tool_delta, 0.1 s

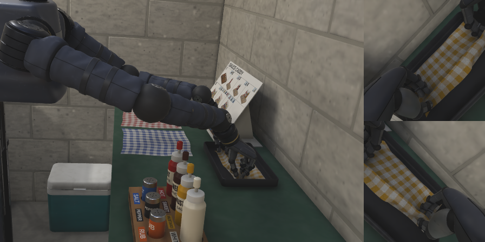R 239 581 1198, -1 100 0, 94 1 34, 2, tips 16 40 122, 23 57 125, 6 57 124, -10 40 60, -21 40 54. L 207 581 1391, -1 100 0, -100 -1 7, 13, tips 15 -32 125, 21 -61 126, 4 -61 125, -12 -61 122, -27 -63 109. Base. Camera 605, 3 33 94, 100 -9 0

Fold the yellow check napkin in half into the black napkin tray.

R500500500500500500503t500498501i500500500m500501500r500501501l500500501 L500500500500500500501t500500500i500500499m500500501r500500500l500500500 B500500500
